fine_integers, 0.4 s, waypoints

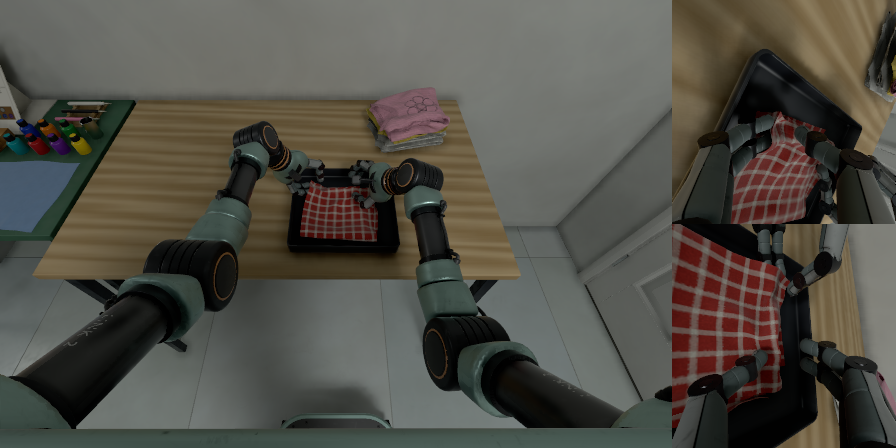R 691 -54 864, 57 46 -68, 77 0 64, 35, tips 0 -27 146, 12 26 147, -12 26 147. L 712 59 848, 31 -43 -85, 37 -77 53, 22, tips 0 20 145, 12 -19 147, -12 -19 147. Base. Head 0 54. Camera 128 0 1478, 58 0 -81, 0 -100 0
69087,-5434,86361,17674,21048,11673,3549,0,-2705,14589,1152,2553,14705,-1152,2556,14685,71173,5923,84820,25354,6103,2799,2228,0,2031,14542,1152,-1913,14656,-1151,-1901,14663,0,0,0,-14,9482

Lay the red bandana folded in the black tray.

68983,-5502,86913,17601,21008,11723,3526,0,-2716,14586,1152,2565,14699,-1152,2568,14679,71204,6244,85066,25979,6245,2539,2995,0,2424,14544,1152,-2234,14654,-1151,-2229,14664,-20,2,0,-14,9470
